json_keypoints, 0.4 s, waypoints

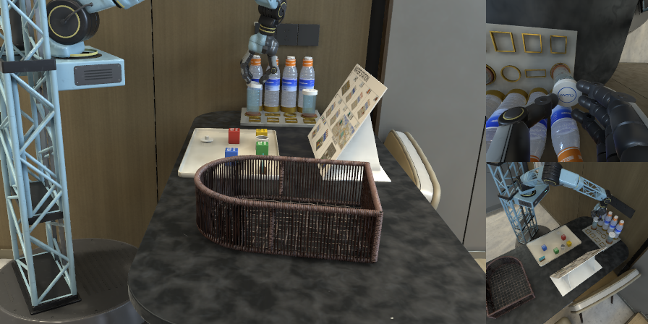R 768 70 164, -9 21 -97, -82 54 20, 35, tips 0 -27 175, 30 25 178, 0 31 178, -30 20 177. Base. Camera -353 -1631 523, 50 80 -33, 85 -53 2
{"arm": {"points": [779.8, 45.0, 280.8, 790.9, 55.5, 158.7, 745.9, 84.8, 169.4], "thumb": [0.0, -27.0, 175.2], "index": [30.3, 24.7, 177.9], "middle": [0.0, 31.0, 178.3], "ring": [-30.3, 19.6, 177.0]}, "base": [0.0, 0.0, 0.000]}

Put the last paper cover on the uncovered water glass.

{"arm": {"points": [776.9, 47.0, 266.4, 785.4, 61.3, 145.5, 748.5, 85.2, 154.0], "thumb": [0.0, -20.9, 173.4], "index": [30.3, 20.3, 176.5], "middle": [0.0, 25.6, 176.9], "ring": [-30.3, 20.4, 177.1]}, "base": [-0.2, 0.0, 0.000]}
